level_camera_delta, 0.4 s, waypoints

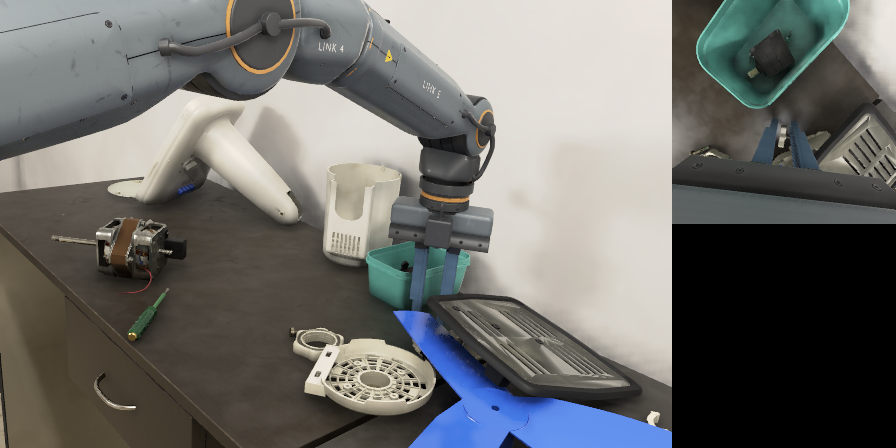R 159 396 807, 0 100 -1, 97 0 -25, 23. Camera 413, 3 31 95, 100 -8 0

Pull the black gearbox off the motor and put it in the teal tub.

R500500500501499500477
